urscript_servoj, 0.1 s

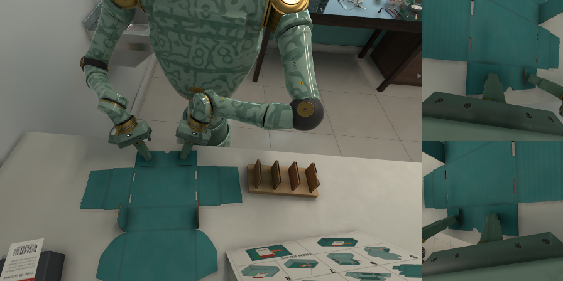R joints 22 36 -39 116 70 -85 50, 419 -116 24, 27 46 -85, 41 -85 -33, 0. L joints 73 23 -110 119 46 -85 149, 384 8 25, 48 -26 -83, 9 -93 35, 0. Torso joints 346. Base. Camera 759 158 682, -57 -8 -82, -21 98 5
servoj([0.3923, 0.6213, -0.6761, 2.0297, 1.2249, -1.4809, 0.8803]) # right
rq_move(255) # right
servoj([1.2667, 0.3989, -1.9145, 2.0855, 0.8085, -1.4897, 2.5984]) # left
rq_move(255) # left
set_torso([0.346])
set_base([0.000, 0.000, 0.0000])

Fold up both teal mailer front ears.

servoj([0.3881, 0.6182, -0.6783, 2.0227, 1.2194, -1.4743, 0.8740]) # right
servoj([1.2641, 0.3985, -1.9160, 2.0797, 0.8067, -1.4800, 2.5947]) # left
set_base([0.000, 0.000, -0.0006])
